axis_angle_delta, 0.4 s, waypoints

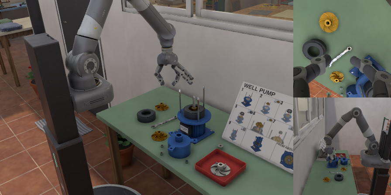R 530 8 208, -1 -1 -100, 71 -70 0, 40, tips 0 -36 176, 30 124 157, 0 28 178, -30 125 157. Camera -330 -1245 891, 44 78 -45, 85 -53 -8

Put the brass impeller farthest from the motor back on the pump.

position: 0.4 7.1 -7.1; rotation: 0.12 -0.11 -0.99 3.3; gripper: 3.6; thumb: 0.0 0.3 0.0; index: 0.0 -0.1 0.1; middle: 0.0 -0.2 0.0; ring: 0.0 0.0 0.0
